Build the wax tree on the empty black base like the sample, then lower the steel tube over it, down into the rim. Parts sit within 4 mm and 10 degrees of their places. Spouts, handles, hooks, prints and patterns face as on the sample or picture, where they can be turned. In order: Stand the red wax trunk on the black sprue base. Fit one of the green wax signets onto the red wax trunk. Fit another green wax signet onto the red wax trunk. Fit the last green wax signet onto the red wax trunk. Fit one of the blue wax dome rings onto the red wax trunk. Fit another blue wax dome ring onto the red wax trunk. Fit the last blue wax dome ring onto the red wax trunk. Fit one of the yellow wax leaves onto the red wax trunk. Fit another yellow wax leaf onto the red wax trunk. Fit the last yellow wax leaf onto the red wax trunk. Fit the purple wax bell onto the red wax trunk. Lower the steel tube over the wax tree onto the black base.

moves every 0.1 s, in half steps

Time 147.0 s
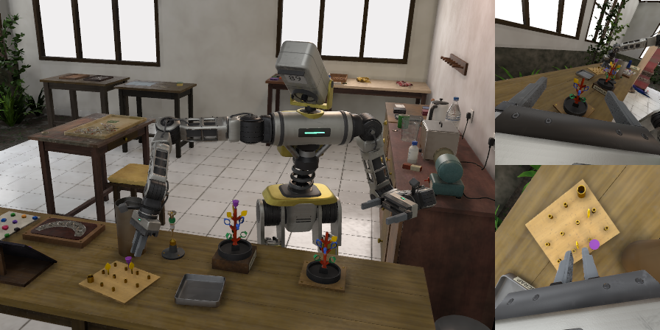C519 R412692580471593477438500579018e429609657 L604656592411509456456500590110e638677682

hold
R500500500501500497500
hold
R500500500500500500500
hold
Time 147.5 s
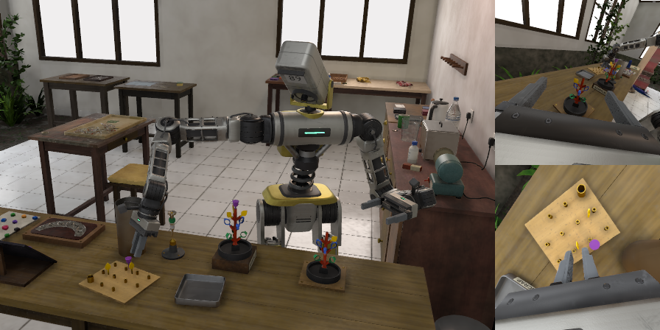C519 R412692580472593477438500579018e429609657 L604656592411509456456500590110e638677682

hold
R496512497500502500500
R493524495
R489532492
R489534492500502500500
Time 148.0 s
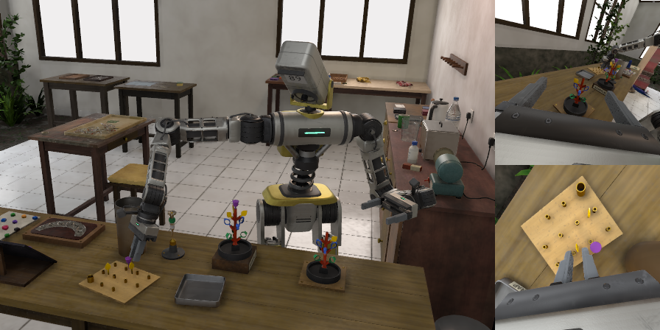C519 R411695579471593478439500579018e429609654 L604656592411509456456500590110e638677682

R492530493
R493524495
R494516497
R496510497
hold
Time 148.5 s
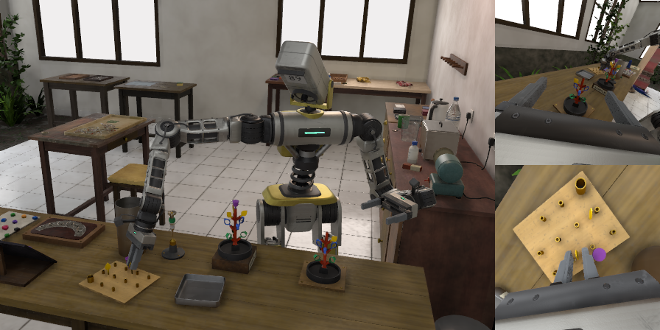C519 R409702578471593478440500580018e430609648 L604656592411509456456500590110e638677682

R500502500
hold
hold
R503490501
R506478503
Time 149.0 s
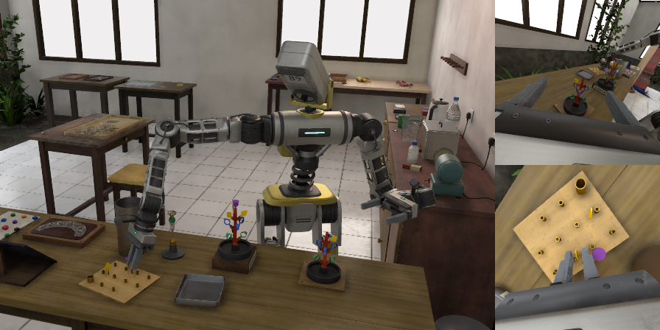C519 R410701578471593478440500580018e430609649 L604656592411509456456500590110e638677682

R510468506
R512462509
R513458511
R512460509
R507476505
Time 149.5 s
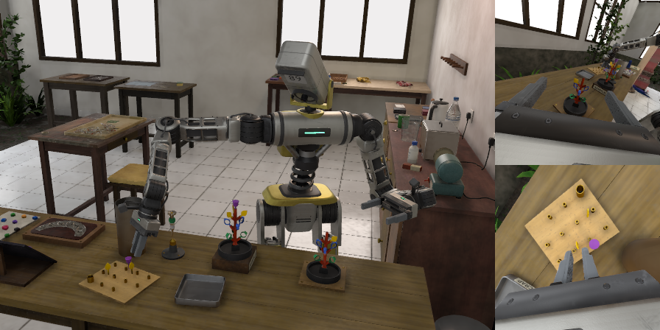C519 R413691580471593478440500580018e429608657 L604656592411509456456500590110e638677682

hold
hold
hold
R499504498500498500500
R496508497500496500500
R497508499
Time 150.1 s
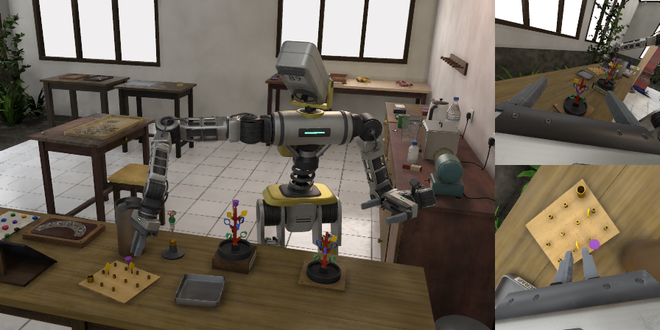C519 R412691580471593478439500579018e429608657 L604656592411509456456500590110e638677682

hold
hold
hold
R498510496
R494522494
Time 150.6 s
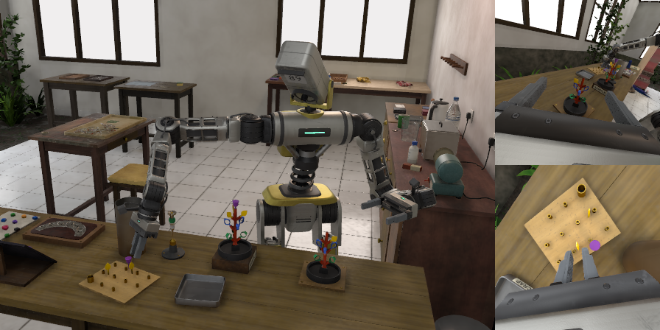C519 R412693580471593477438500579018e429608656 L604656592411509456456500590110e638677682

R489532492500502500500
R489534492
R489532492
R493526495
R495516496
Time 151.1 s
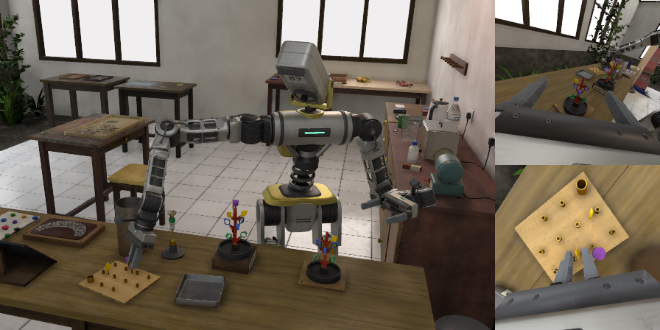C519 R410701578471593478439500579018e430609649 L604656592411509456456500590110e638677682

R496510497
hold
hold
hold
R504490503
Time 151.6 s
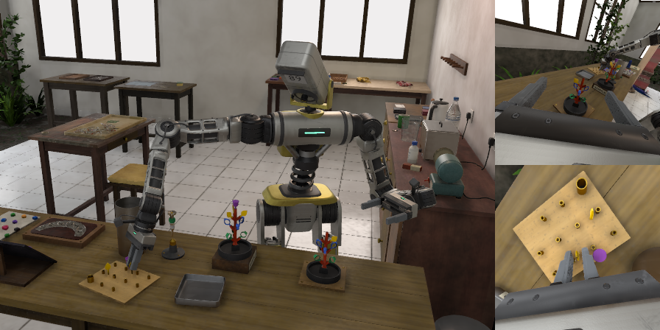C519 R409702578471593478439500579018e430609648 L604656592411509456456500590110e638677682

R507480505
R509468509
R512462509
R512458509
R512460509e500504534
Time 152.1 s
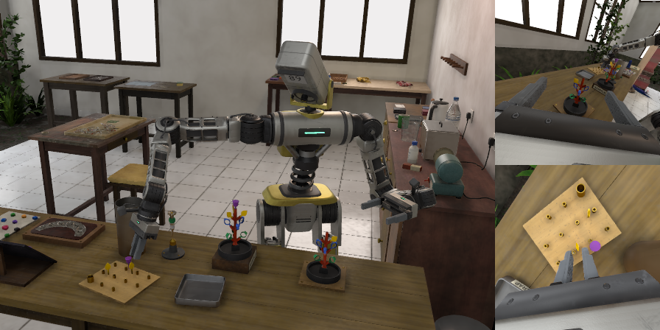C519 R412692580471593478439500579018e429608655 L604656592411509456456500590110e638677682

R507476505
hold
R500500500
hold
hold
R497506499
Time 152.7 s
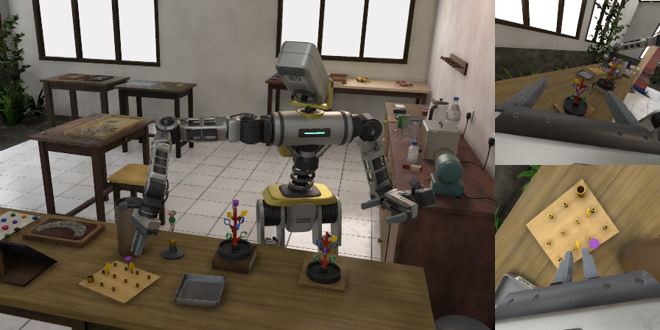C519 R413690580471593478439500579018e429609658 L604656592411509456456500590110e638677682

R496510497
hold
hold
hold
R496512497500498500500
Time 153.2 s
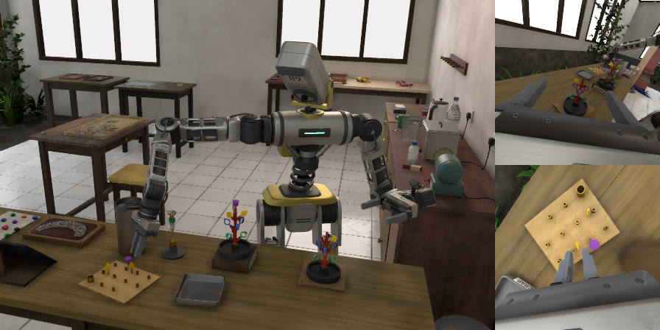C519 R412692580471593478439500579018e429609657 L604656592411509456456500590110e638677682

R493524495
R492532493
R492534493
R489530492
R490524494
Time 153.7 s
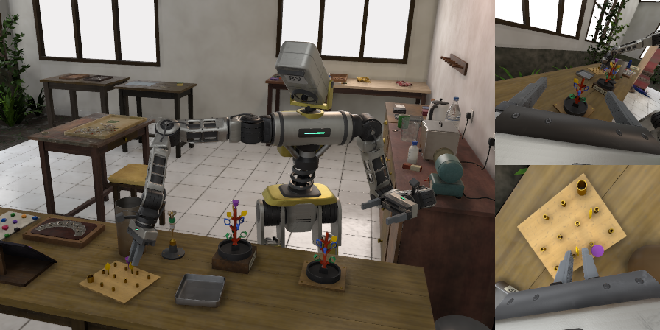C519 R410699578471593477438500579018e430609651 L604656592411509456456500590110e638677682

R495518496
R498510496
hold
hold
hold
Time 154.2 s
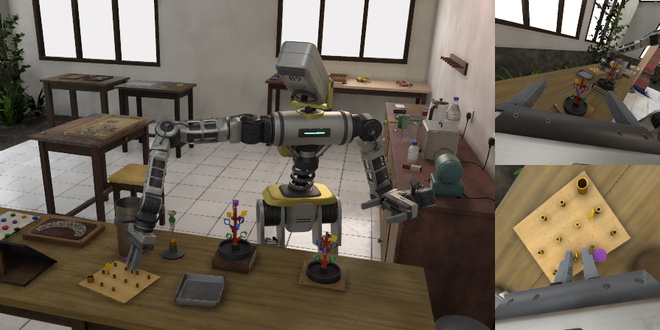C519 R409702578471593477438500579018e430609649 L604656592411509456456500590110e638677682

R502492504
R506482506500498500500
R509470509
R512460509
R512458509
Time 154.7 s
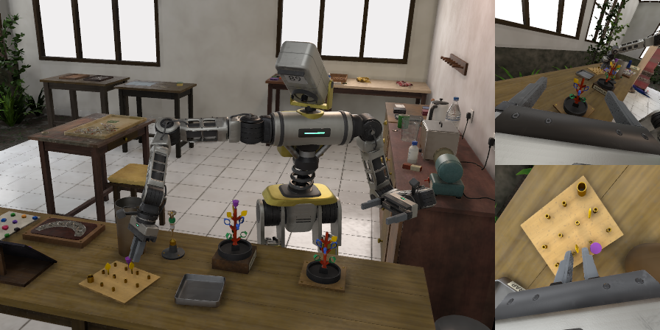C519 R411695580472593477438500578018e429609654 L604656592411509456456500590110e638677682

R512460509
R508476507
R503492501
hold
hold
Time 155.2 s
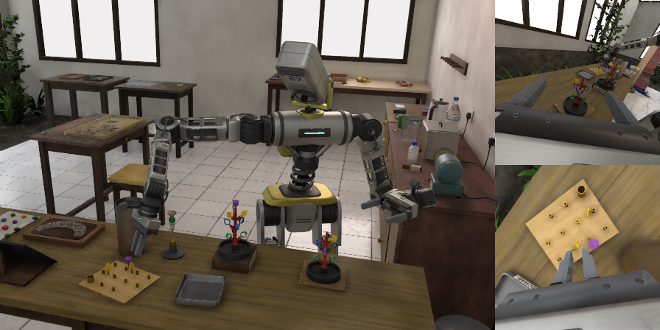C519 R413690580472593477437500578018e429608658 L604656592411509456456500590110e638677682

R499506498500502500500
R497508499
R497506499
hold
hold
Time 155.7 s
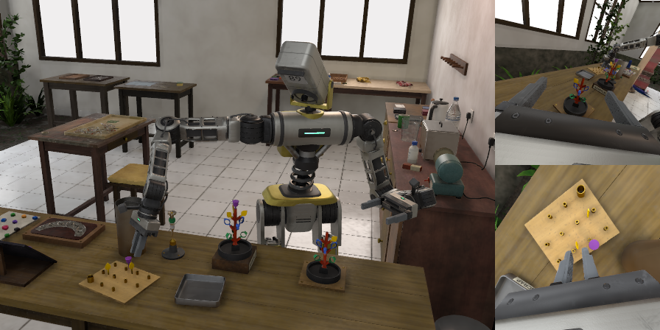C519 R412692580471593477438500579018e429608657 L604656592411509456456500590110e638677682

R498512496
R494524494
R491534491500502500500
R488536491
R489530492
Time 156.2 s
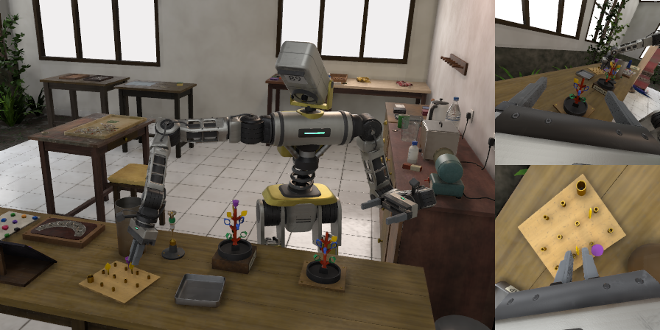C519 R410699578471593478439500579018e430609652 L604656592411509456456500590110e638677682

R493524495
R495516496
R498510496
hold
R500502500
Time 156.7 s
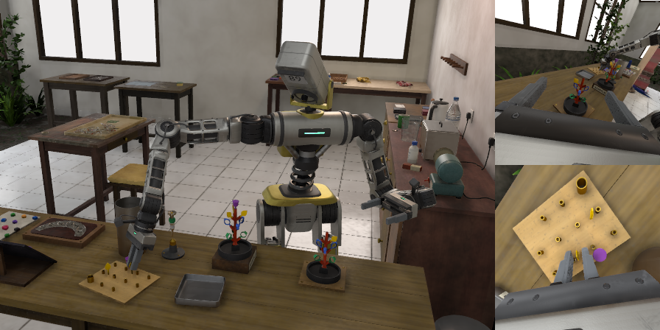C519 R409702577471593478439500579018e430609648 L604656592411509456456500590110e638677682

hold
hold
R502490504
R506480506
R508468507
R512460509
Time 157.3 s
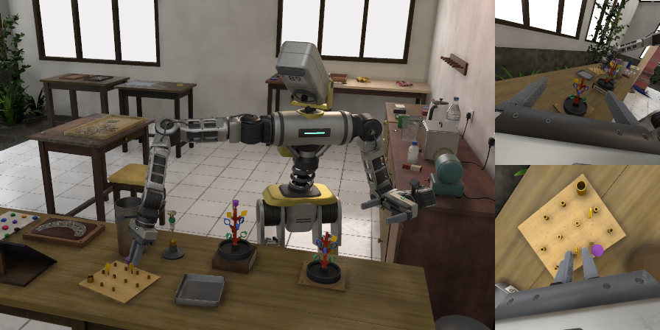C519 R410698578471593478439500579018e430609652 L604656592411509456456500590110e638677682

R512458509
R512462509e497504533 Le500498500
R507476505
R503492501
hold
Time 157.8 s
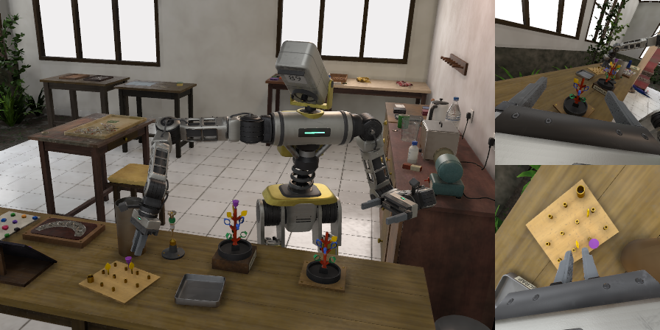C519 R413691580471593478439500579018e429609658 L604656592411509456456500590110e638677682

hold
R499504498
R497508499
R497508499
hold
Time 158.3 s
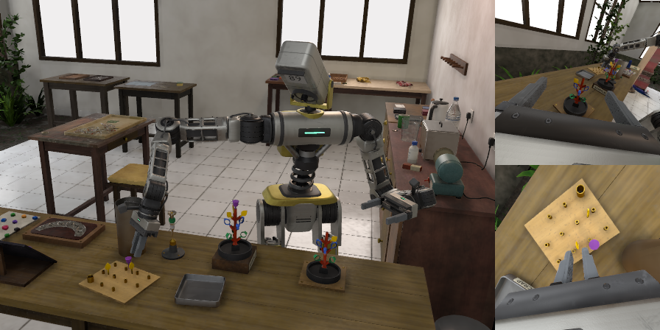C519 R412692580471593478439500579018e429609657 L604656592411509456456500590110e638677682

hold
hold
R496510497
R494522494
R491532491
R489534492
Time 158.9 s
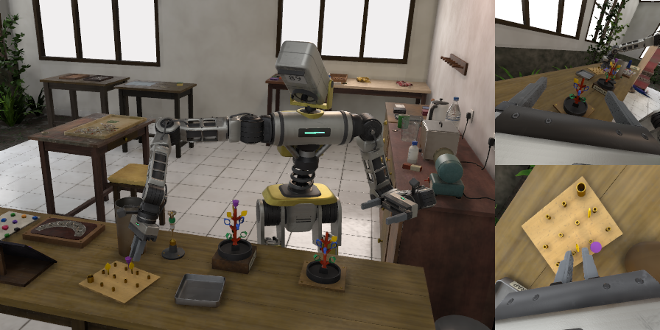C519 R411696579471593478439500579018e429609654 L604656592411509456456500590110e638677682

R490530494
R492524493
R495518496
R498510496
hold
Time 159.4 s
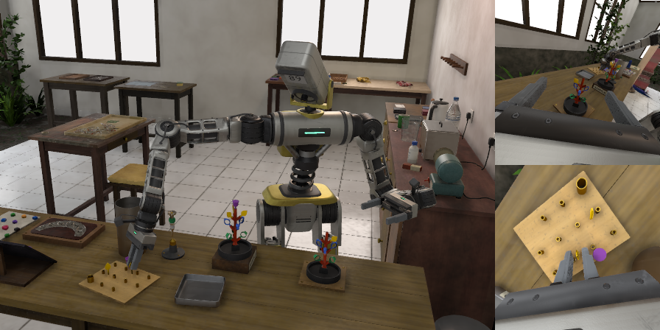C519 R409702578471593478439500579018e430609648 L604656592411509456456500590110e638677682

hold
R500500500
hold
R500500500500500500488
hold
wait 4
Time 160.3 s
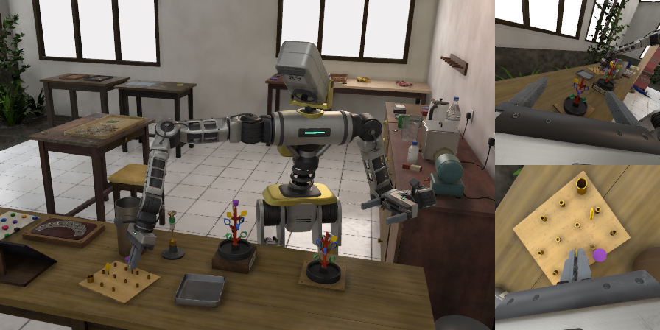C519 R409702577471593478439500579004e430609648 L604656592411509456456500590110e638677682

R500484500
R503466501
R516448500
R534436500501500497500
R559432500502502495500
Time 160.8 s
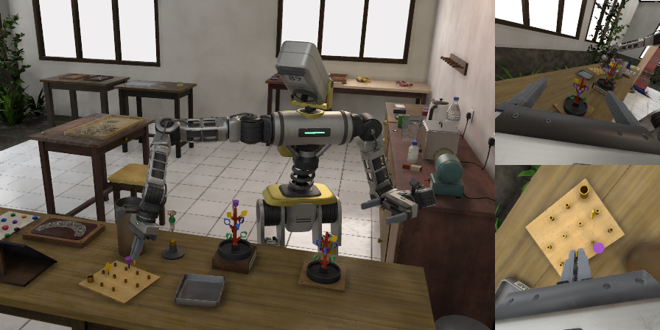C519 R413692578472593478439500579004e429608655 L604656592411509456456500590110e638677682

R577434499503504489500
R587440501504506486500
R591446501506508486500
R596450501508508485500e504506486
R600456500507508483500
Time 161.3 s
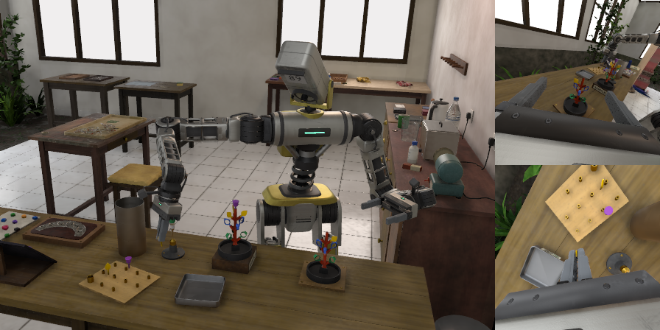C519 R434677578481596482443504582004e429608656 L604656592411509456456500590110e638677682

R602460499507508483500
R602466500508508485500
R604470499508508485500
R605472500507508483500
R606474502507508483500
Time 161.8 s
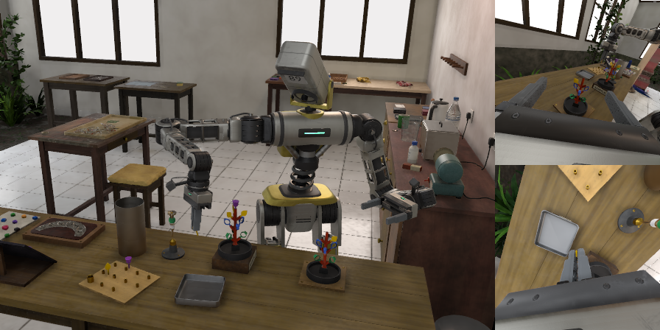C519 R464666578496599490451507587004e431607646 L604656592411509456456500590110e638677682

R607478501508508485500
R607482501509508484500e520484439
R606486499509508484500e525480437
R606488499508508485500e528480437
R607492501508508485500
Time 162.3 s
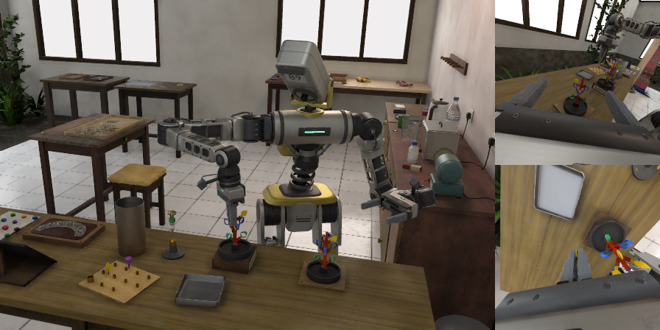C519 R491661578508600497458506591004e436603629 L604656592411509456456500590110e638676682

R607494501509508486500
R607498501509508486500
R609500500508508485500
R607504501509508484500
R607508501510506485500e555500438
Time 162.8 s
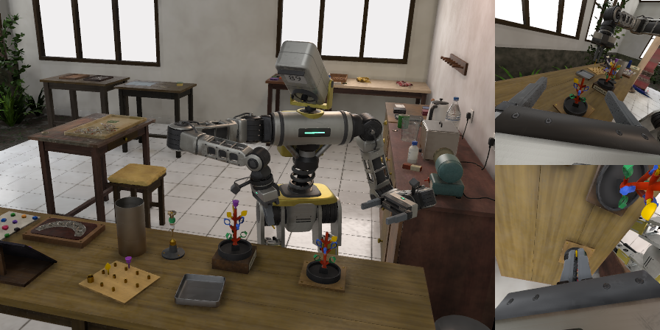C519 R521661579521598504466504594004e448601611 L604656592411509456456500590110e638677682

R607514501509506486500e560500443 Le499500498
R603518501507506487500e563502448
R591520501506506490500e559510454 Le501504497
R576518502503504494500
R561522503
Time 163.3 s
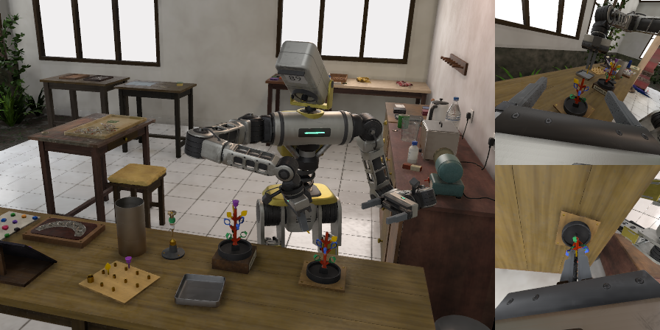C519 R550665579532594510472500596004e465603597 L605656592411509456456500590110e638676682

R542524502
R527518504
R513510502
hold
R498500501502500499500
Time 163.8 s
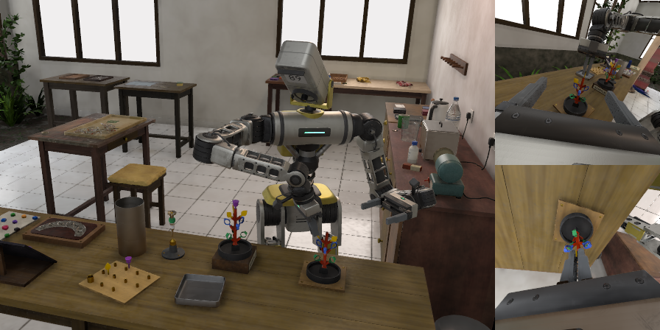C519 R556669580532594509472500596004e470605594 L604656592411509456456500590110e638677682

hold
hold
R502500499499498498500
R504502498500498496500
R504504500
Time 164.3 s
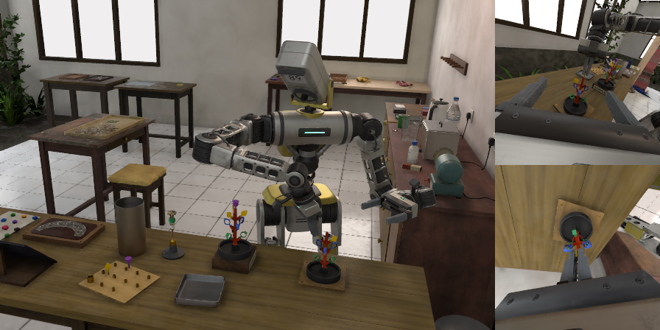C519 R556669580533594510471500596004e470605594 L604656592411509456456500590110e638677682

R503504501503500496500
R505504502
R505506502
R507508501
R508508502
